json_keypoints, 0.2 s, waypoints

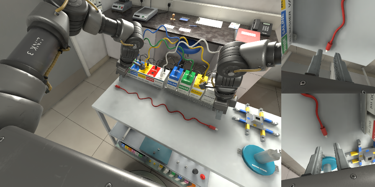R 501 -223 112, -9 -29 -95, 96 -27 0, 26. L 592 296 98, 2 30 -95, -100 6 0, 26. Base. Camera 123 24 608, 60 20 -78, 32 -95 0
{"right": {"points": [511.7, -188.0, 226.3, 479.1, -217.0, 112.2, 523.4, -229.6, 112.0]}, "left": {"points": [590.1, 259.9, 212.0, 569.2, 297.5, 97.6, 615.3, 294.6, 97.5]}, "base": [0.0, 0.0, 0.000]}

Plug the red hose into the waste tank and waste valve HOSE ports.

{"right": {"points": [502.1, -170.0, 186.9, 467.2, -223.2, 82.6, 512.5, -232.4, 82.4]}, "left": {"points": [579.4, 264.1, 184.1, 565.0, 326.1, 79.7, 610.7, 319.4, 79.7]}, "base": [0.1, 0.0, 0.000]}
